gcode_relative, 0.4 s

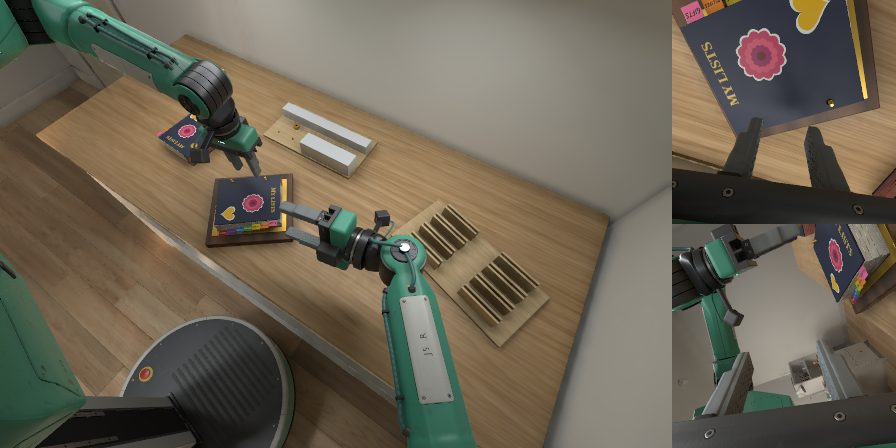R 476 -73 170, -32 94 -9, -12 -14 -98, 60. L 519 141 103, 6 -4 -100, -34 94 -6, 40. Base. Camera 344 -337 659, 33 36 -87, 70 -71 -3

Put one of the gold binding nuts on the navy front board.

T2 G91 G1 X47.7 Y20.6 Z5.4 A-1.2 B2.4 C32.3 S40.0
